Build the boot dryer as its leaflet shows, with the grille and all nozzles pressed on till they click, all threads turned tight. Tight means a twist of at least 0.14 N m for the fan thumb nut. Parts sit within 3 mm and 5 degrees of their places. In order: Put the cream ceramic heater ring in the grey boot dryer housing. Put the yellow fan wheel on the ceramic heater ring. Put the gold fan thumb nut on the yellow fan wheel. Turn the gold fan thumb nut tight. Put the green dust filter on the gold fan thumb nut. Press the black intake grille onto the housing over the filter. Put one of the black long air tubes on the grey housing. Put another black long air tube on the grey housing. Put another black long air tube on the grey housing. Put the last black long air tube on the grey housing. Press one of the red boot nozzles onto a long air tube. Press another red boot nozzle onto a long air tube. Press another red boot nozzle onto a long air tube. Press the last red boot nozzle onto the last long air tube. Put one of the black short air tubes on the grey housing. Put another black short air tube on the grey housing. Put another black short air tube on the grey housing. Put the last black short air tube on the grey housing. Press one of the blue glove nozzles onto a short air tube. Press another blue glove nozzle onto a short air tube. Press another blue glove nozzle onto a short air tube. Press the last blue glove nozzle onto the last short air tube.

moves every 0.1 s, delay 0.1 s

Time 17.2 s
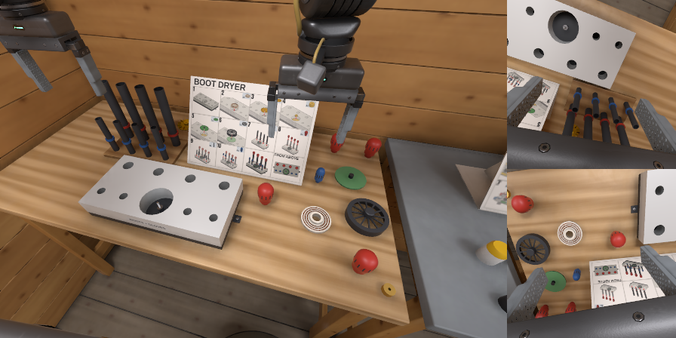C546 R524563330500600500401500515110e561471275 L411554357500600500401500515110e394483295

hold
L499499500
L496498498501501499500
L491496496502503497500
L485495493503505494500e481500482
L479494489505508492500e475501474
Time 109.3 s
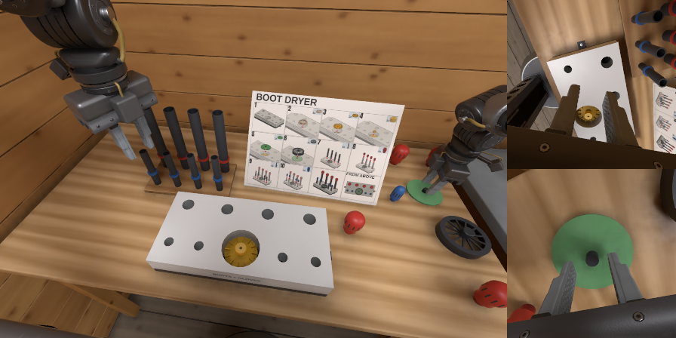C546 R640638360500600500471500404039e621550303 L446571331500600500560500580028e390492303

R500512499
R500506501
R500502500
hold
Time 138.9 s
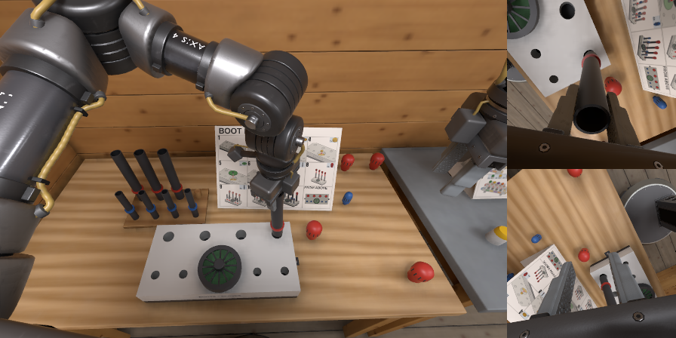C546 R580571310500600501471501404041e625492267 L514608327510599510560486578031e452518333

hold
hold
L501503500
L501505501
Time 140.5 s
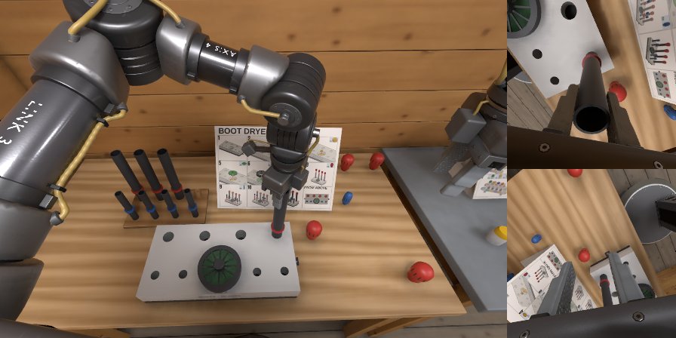C546 R579571310500600501471501404041e625492267 L518612331501600501561499579031e460521332

L500522500e503512503
L500520500
L500515500
L500509500
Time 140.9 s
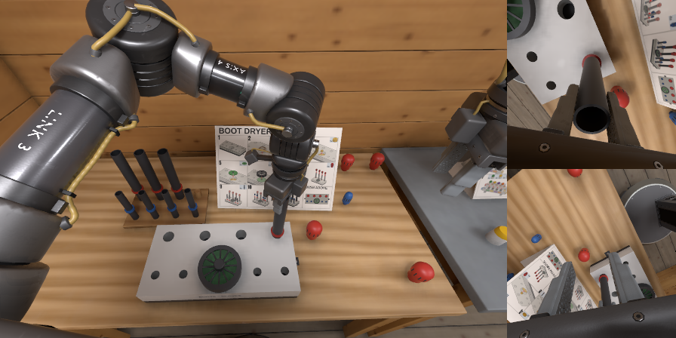C546 R580571310500600501471501404041e625492267 L519620331500600500561500579031e462526333

hold
hold
L500501500500500500513
hold
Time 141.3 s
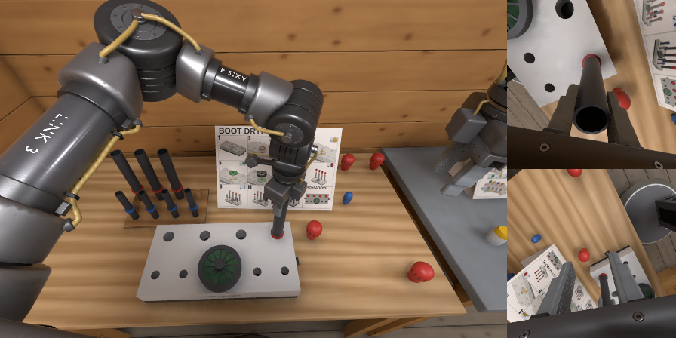C546 R580571310500600501471501404041e625492267 L519622331500600500561500579031e463528334

hold
hold
L500498500
L500490499
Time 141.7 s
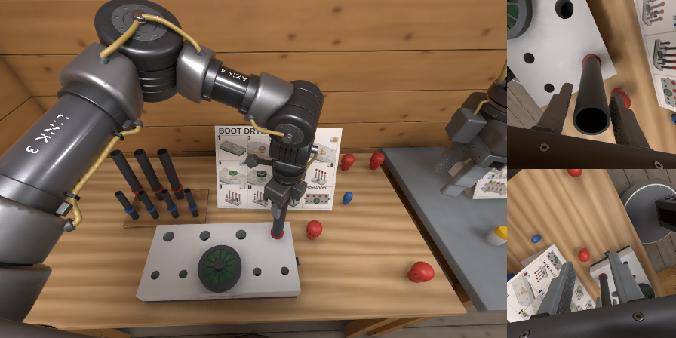C546 R580571310500600501471501404041e625492267 L519623331500600500561500579044e463528334

L499480500
L498468500
L494461502
L479467511
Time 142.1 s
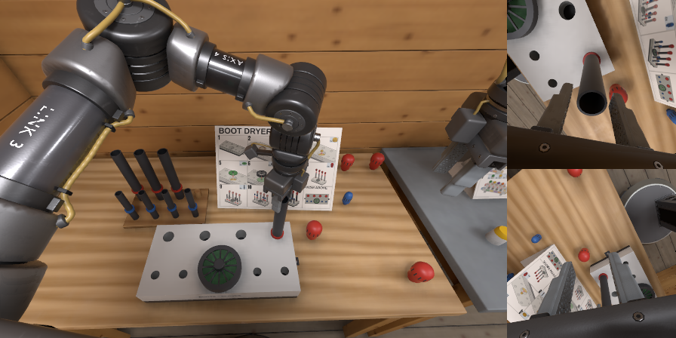C546 R580571310500600501471501404041e625492267 L518613331500600500561500579044e461523333

L461479520500500500506e460483502
L449491526e451490504
L447496527e451494503
L447499527e452498501
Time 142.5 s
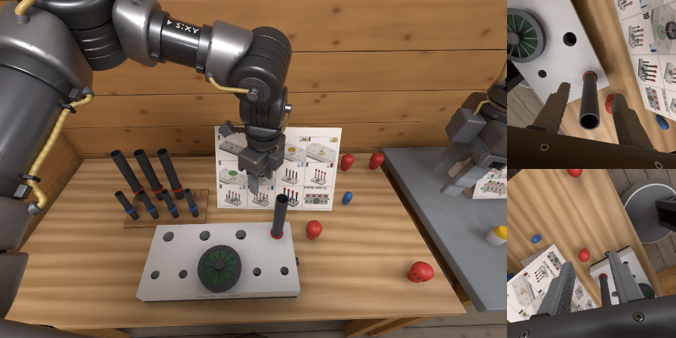C546 R579571310500600501471501404041e625492267 L505606338500600500561499579049e447516333

L448498527
L449499526
L449500527
L447501527
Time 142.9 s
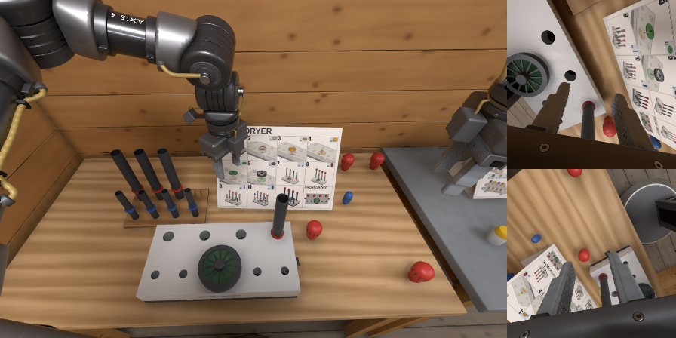C546 R580570310500600501471501404041e625491267 L482605351500600500561500579050e428516333

L447501527
L447501527e467500492
L448501527
L448501527
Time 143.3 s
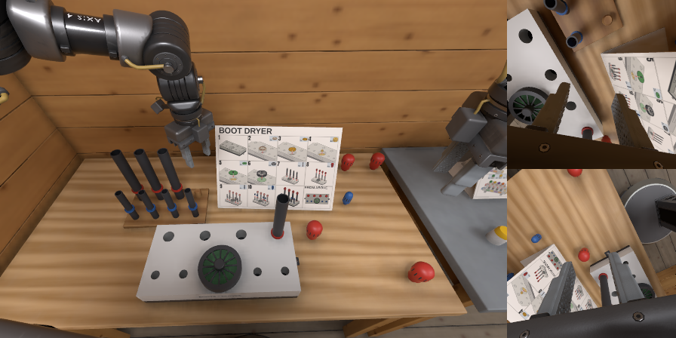C546 R580570310500600501471501404041e625492267 L461606362500600500561500579050e413517331

L450502526
L452503525
L456504523
L465506518
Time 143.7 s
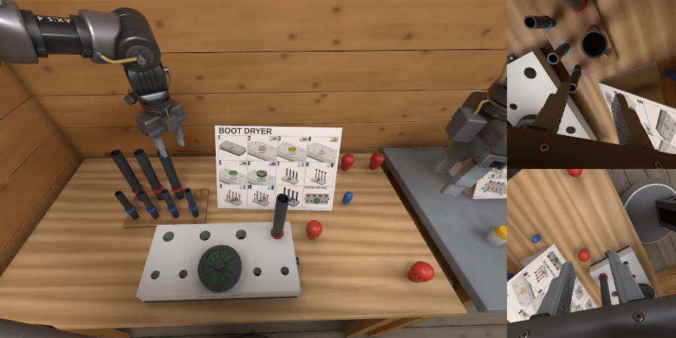C546 R580570310500600501471501404041e625492267 L441607373501600500561500579050e403519328

L474508513e494504499
L487510507
L496509503
L500506501
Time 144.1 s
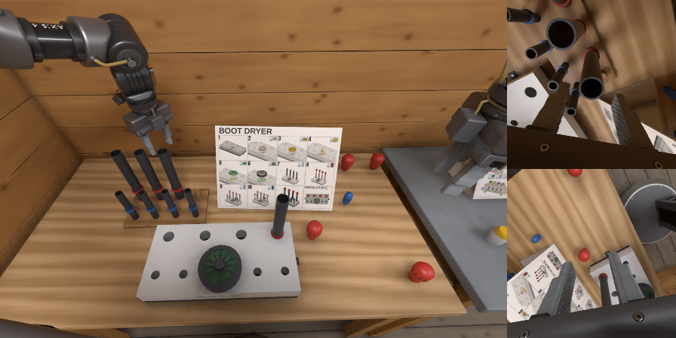C546 R580571310500600501471501404041e625492267 L432610378500600500561500579050e400521328

hold
hold
L500500499
hold
L500506499
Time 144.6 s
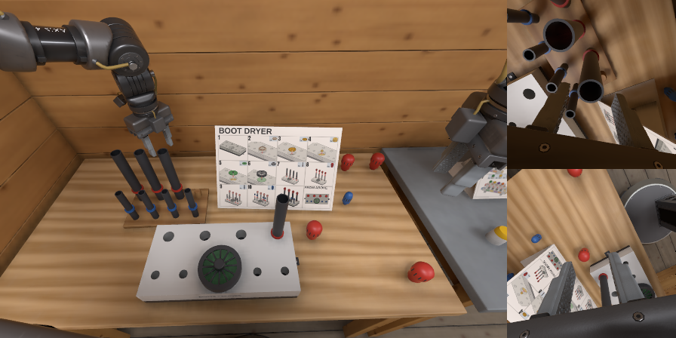C546 R580571310500600501471501404041e625492267 L431611378500600500561500579050e400522328

L500516499
L499525499
L499528500
L499524500
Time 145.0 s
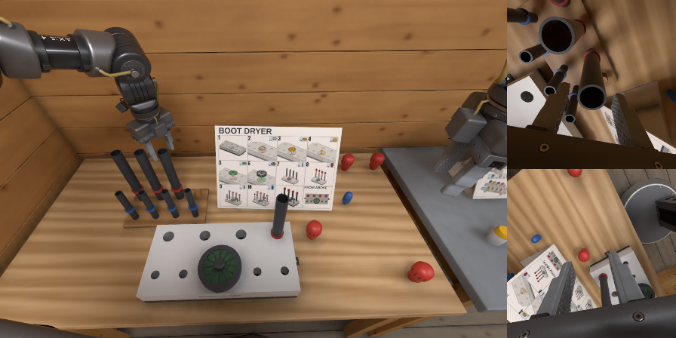C546 R580571310500600501471501404041e625492267 L431617377500600500561500579050e399525329

L500515500e497515503
L501506500e498510502
hold
hold
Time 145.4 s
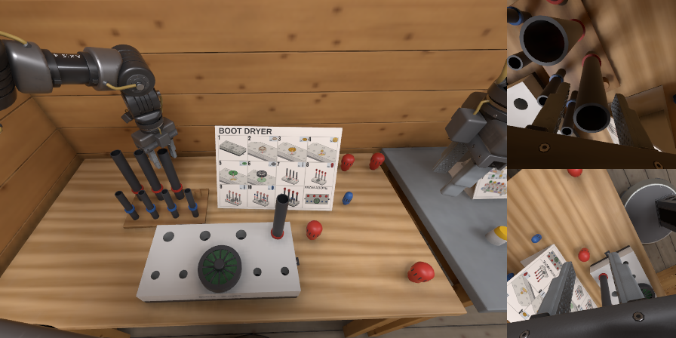C546 R580571310500600501471501404041e625492267 L431624377500600500561500579050e398531330

L500500500500500500460
L500500500500500500460
L500500500500500500460
hold
L500499500500500500465
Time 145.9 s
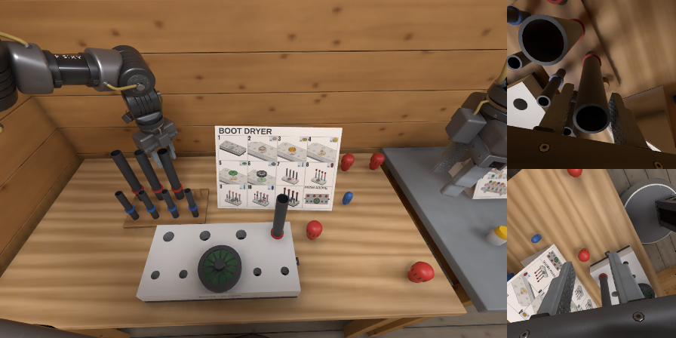C546 R580571310500600501471501404041e625492267 L431624377500600500561500579034e398531331

hold
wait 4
L500491499
L501482499
L505472498
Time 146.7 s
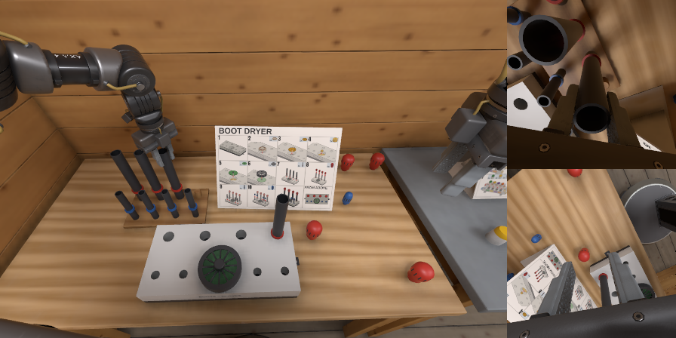C546 R580571310500600501471501404041e625492267 L431623377500600500561500579031e398531330

L512468496
L528472491498500498500
L543480486
L552487484498500498500
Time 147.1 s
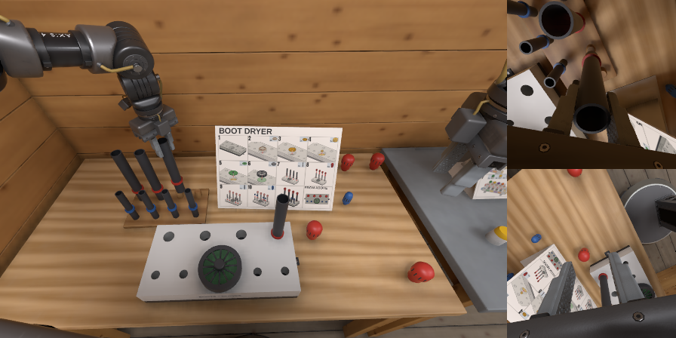C546 R580571310500600501471501404041e625492267 L437612376501600499561500579031e400525329

L554490483498500498500
L554493482497500497500e529489506
L552494479e530486504
L545494470498500498500e520489501
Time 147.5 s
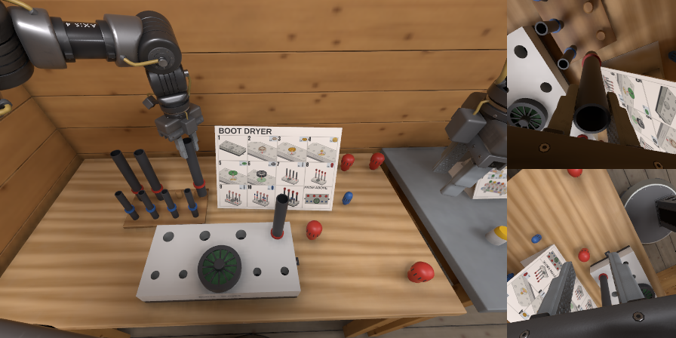C546 R580571310500600501471501404041e625492267 L458607369504600496561501579031e410522332

L538495460498500497500e509495500
L533495454497500497500
L530495454497500497500
L528497456
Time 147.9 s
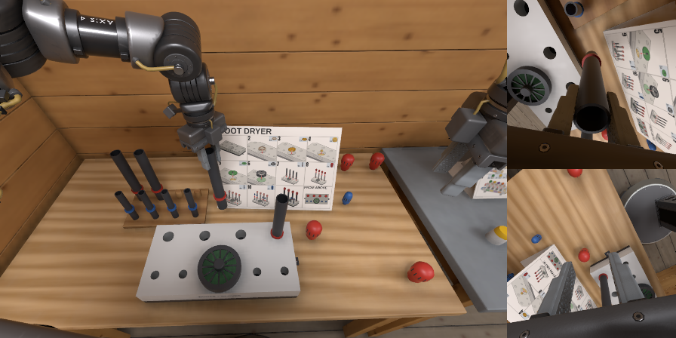C546 R580571310500600501471501404041e625492267 L474605354507600494561501579031e416518332

L526499460498501498500
L522503467498501498500
L516506475498500498500
L508508487
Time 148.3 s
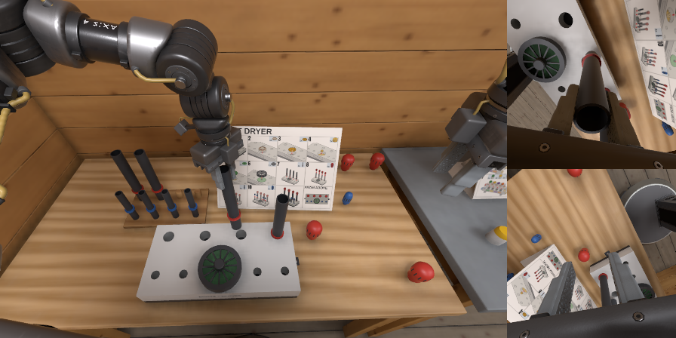C546 R580571310500600501471501404041e625492267 L485605338509599491561501579031e420519333

L502509496
L500506500
L500503500
hold
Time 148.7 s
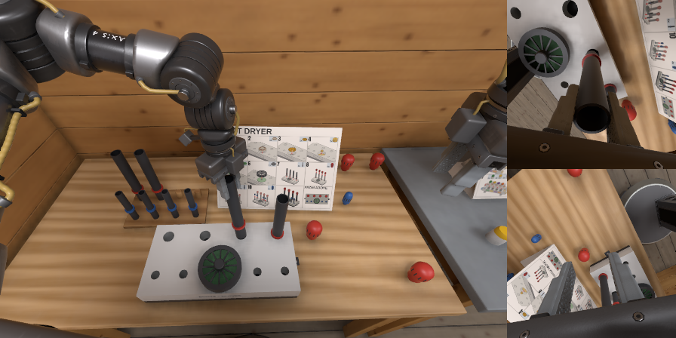C546 R580571310500600501471501404041e625492267 L487608334510599490561502579031e421521334

hold
hold
L500502500
L500504501
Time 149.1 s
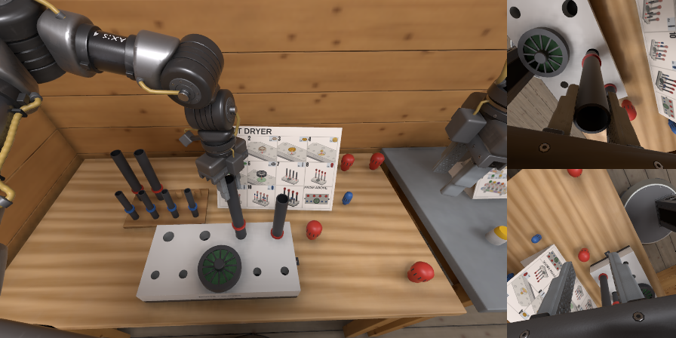C546 R580571310500600501471501404041e625492267 L487608334510599490561501579031e421521335

L500505501
L499503501
L497502502
L496501503
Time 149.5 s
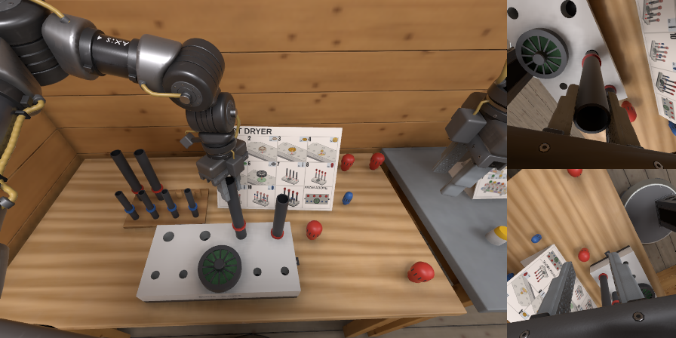C546 R580571310500600501471501404041e625492267 L487610335510599490561501579031e421523335

L500500500502500502500e506494499
L505501495504500504500
L509501492506500506500
L510502491506500507500
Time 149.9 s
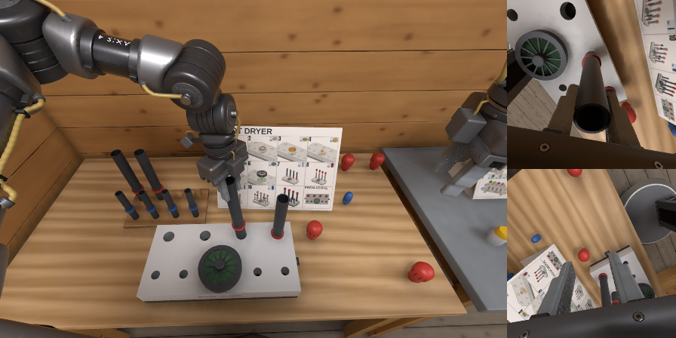C546 R580571310500600501471501404041e625492267 L487610334509599492561501579031e424521335

L510503491505500506500
L508506493504500504500
L504513496
L501520498
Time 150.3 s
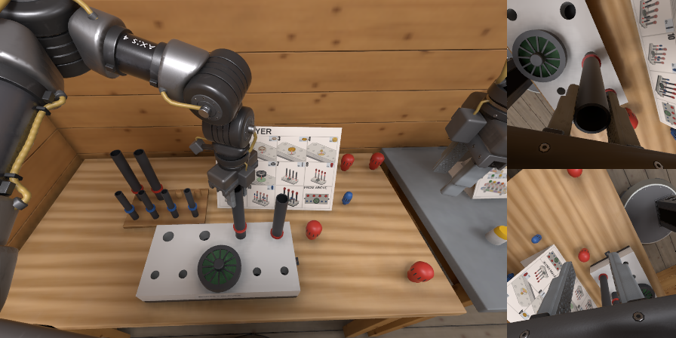C546 R579571310500600501471501404041e624492267 L491612331500600500561500579031e433520335

L500522499
L500520500
L500514500
L500509499
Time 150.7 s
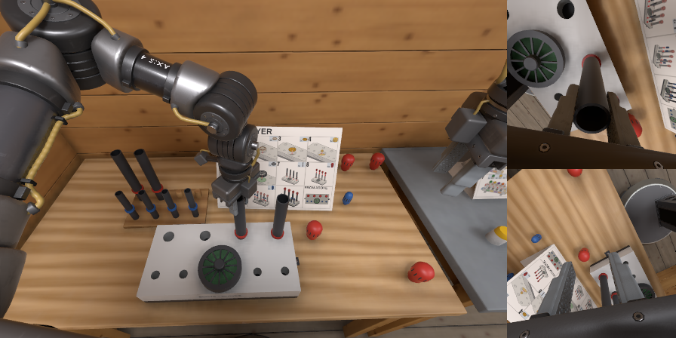C546 R580571310500600501471501404041e625492267 L491620331500600500561500579031e436525337

L500504499
hold
hold
hold
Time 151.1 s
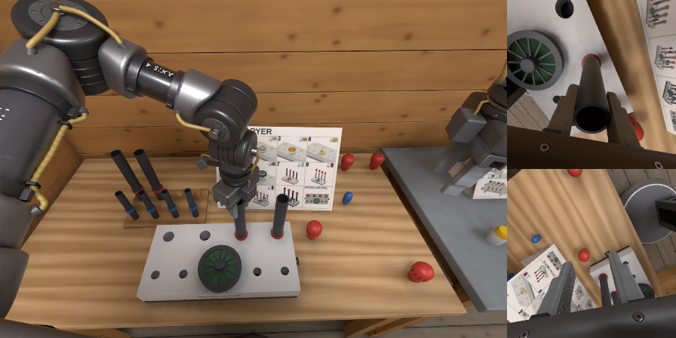C546 R580571310500600501471501404041e625492267 L491622331500600500561500579031e436527338

L500501500500500500513
hold
hold
hold
L500498500
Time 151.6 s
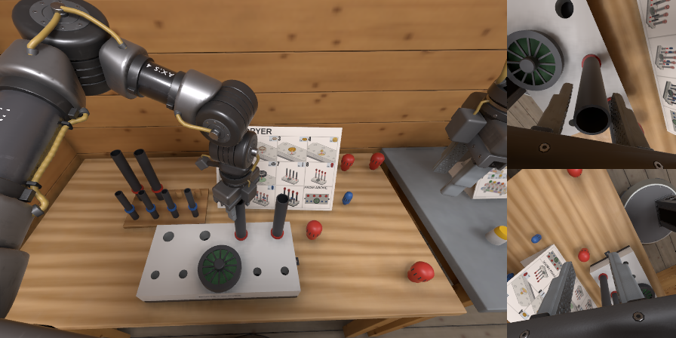C546 R580571310500600501471501404041e625492267 L491623331500600500561500579044e437528338

L500491500
L500481500
L500471500e496475492
L497465501
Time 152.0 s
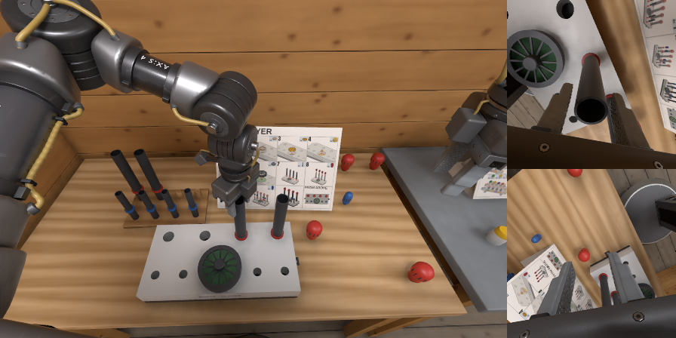C546 R580571310500600501471501404041e625492267 L491618331500600500561500579044e436525337

L484468509
L468476518
L456487525
L452494527499500500506
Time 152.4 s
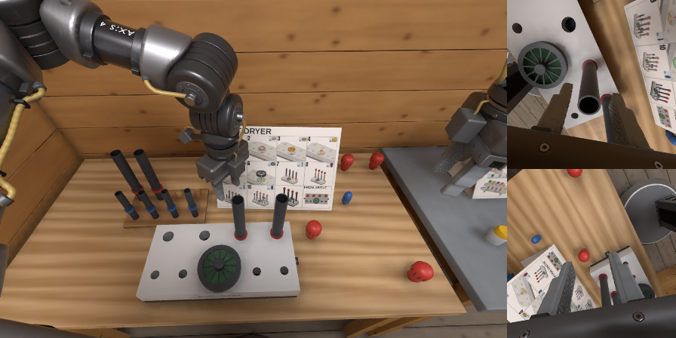C546 R579571310500600501471501404041e624492267 L485607334500600501561499579044e427516334

L452498527
L453499528e461501490
L454499527e465501489
L453500527e467502489
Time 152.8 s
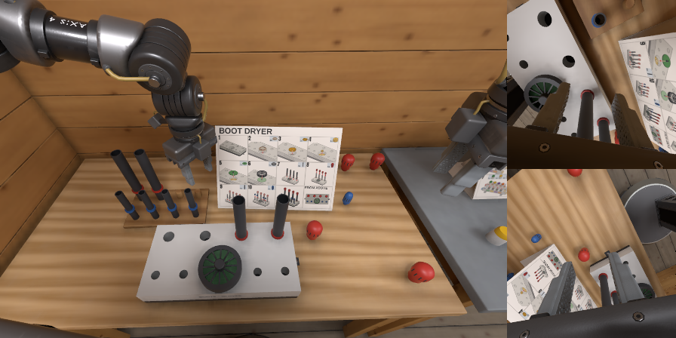C546 R580571310500600501471501404041e625492267 L464605347501600499561500579050e410517330

L452501527
L451501528
L451501528
L452501528
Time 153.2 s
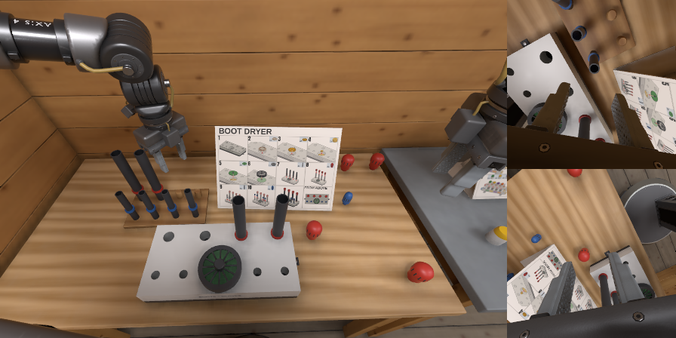C546 R580571310500600501471501404041e625492267 L445606358501600499561500579050e398518326

L454501528
L454502527e489502494
L457503525
L461504523
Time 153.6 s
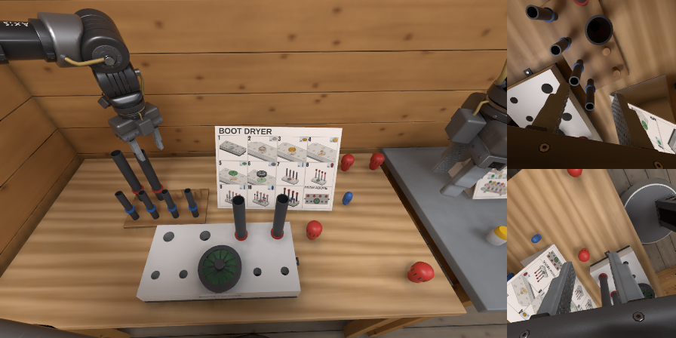C546 R580571310500600501471501404041e625492267 L426606369500600499561500579050e390520323

L470506518
L478508513
L488509507
L496509503
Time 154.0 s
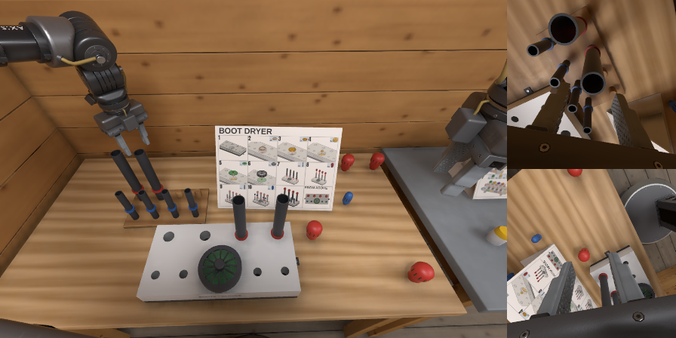C546 R580571310500600501471501404041e625492267 L414609376500600499561500579050e389523323

L500506501
hold
hold
hold
L501511500501500500500
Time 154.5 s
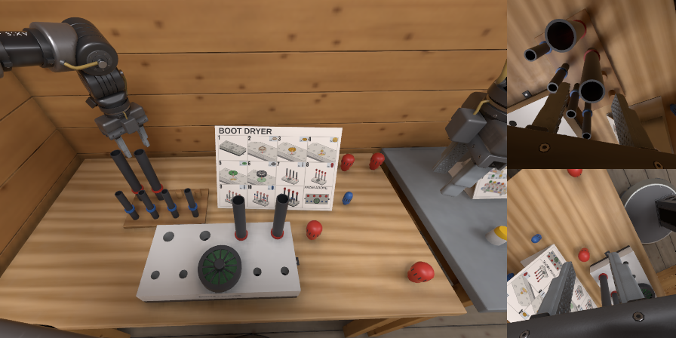C546 R580571310500600501471501404041e625492267 L414611377500600500561500579050e389524323

L501522500
L500529500
L499527501
L500519500
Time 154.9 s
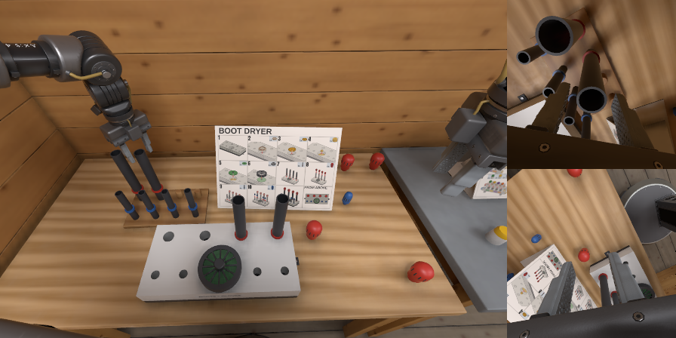C546 R580571310500600501471501404041e625492267 L414617377500600501561500579050e388528325

L500510500
hold
hold
hold
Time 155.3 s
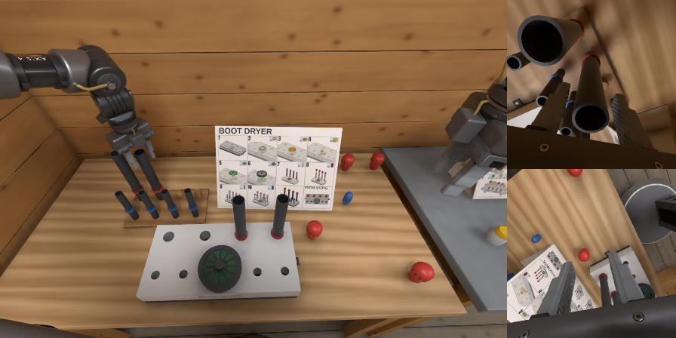C546 R580571310500600501471501404041e625492267 L414624377500600501561500579050e388532325

L500500500500500500460
L500500500500500500460
L500500499500500500460
L500500499
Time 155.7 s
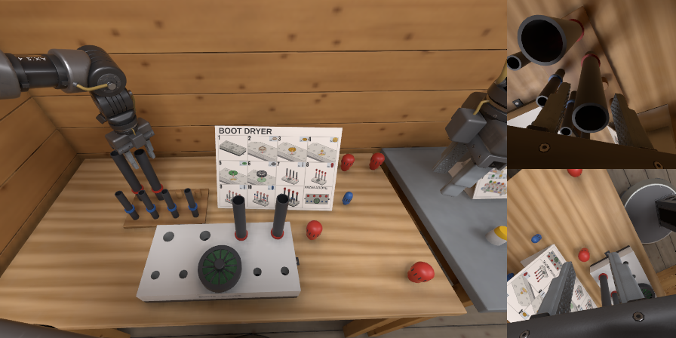C546 R580571310500600501471501404041e625492267 L414624377500600501561499579042e388532325

L500500500500500500465
hold
L500500500
hold
hold
